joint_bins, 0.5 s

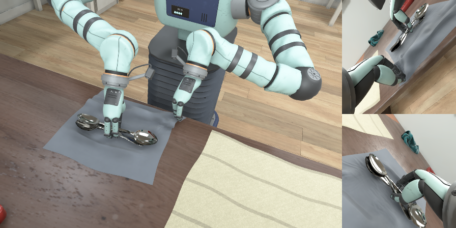R joints 100 40 -77 87 78 -77 86, 644 -14 17, 0 0 -100, 97 22 0, 12, tips 13 27 104, 18 52 105, 4 51 104. L joints 71 51 -51 127 80 -121 119, 511 108 12, 0 0 -100, -100 1 0, 0, tips 12 -36 104, 17 -42 105, 4 -43 105. Torso joints 121. Base. Camera 1020 236 519, -69 -20 -70, -37 93 9

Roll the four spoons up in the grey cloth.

129 129 129 130 130 126 129 0 129 127 128 128 128 128 128 128 128 128 128 128 128 128 128 128 0 128 128 128 128 128 128 128 128 128 128 128 128 128
